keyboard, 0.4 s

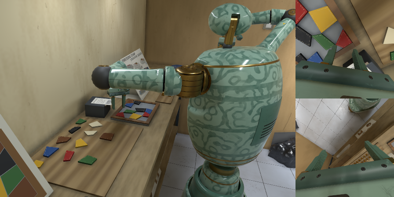R 476 274 1291, 0 100 0, -77 0 -64, 110. L -139 519 1064, 0 100 1, -90 0 -43, 46. Base. Camera 585, 2 40 92, 100 -4 0

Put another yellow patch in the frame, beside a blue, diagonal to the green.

L> a49 r1 s106 q35
